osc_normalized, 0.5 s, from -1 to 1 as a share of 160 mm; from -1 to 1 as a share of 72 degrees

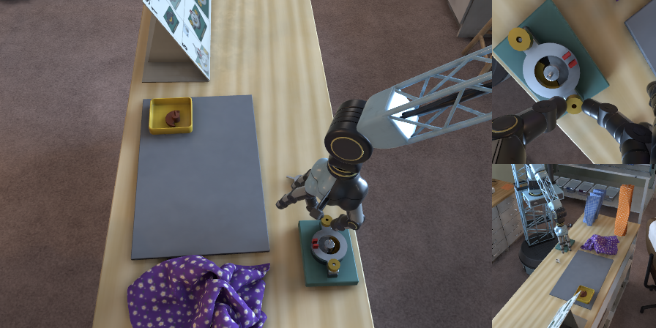R 724 -45 71, 0 0 -100, 100 -5 0, 18, tips 0 -21 175, 30 99 175, 0 20 178, -30 100 175. Camera 584 497 952, 33 -51 -80, -83 -56 2

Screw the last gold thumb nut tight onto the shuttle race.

[0.002, -0.005, 0.000, -0.001, 0.000, -0.763, 0.96, 0.000, 0.000, 0.000, 0.000, 0.000, 0.000, 0.000, 0.000, 0.000, 0.000, 0.000, 0.000]
